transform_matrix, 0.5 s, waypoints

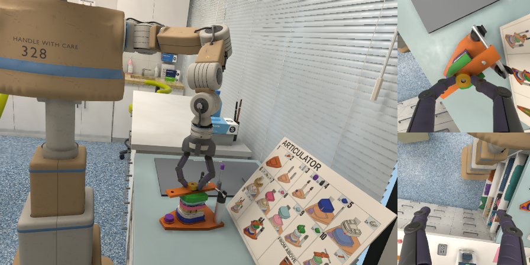R 285 -197 424, 0 0 -100, 0 100 0, 126, tips 0 -74 146, 0 74 147. L 431 383 123, 1 0 -100, 44 90 0, 23, tips 0 19 146, 0 -20 146. Base. Camera 1106 102 509, -88 36 -30, 33 93 15
right matrix: -1.000 0.001 -0.002 0.285 0.001 1.000 0.000 -0.197 0.002 0.000 -1.000 0.424; gripper: 0.126; thumb: 0.000 -0.074 0.146; index: 0.000 0.074 0.147
left matrix: -0.900 0.436 0.008 0.431 0.436 0.900 0.000 0.383 -0.007 0.004 -1.000 0.123; gripper: 0.023; thumb: 0.000 0.019 0.146; index: 0.000 -0.020 0.146
base: 0.000 0.000 0.000

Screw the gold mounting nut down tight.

left matrix: -0.826 0.563 0.005 0.430 0.563 0.826 -0.003 0.383 -0.006 0.000 -1.000 0.121; gripper: 0.008; thumb: 0.000 -0.001 0.137; index: 0.000 0.010 0.132
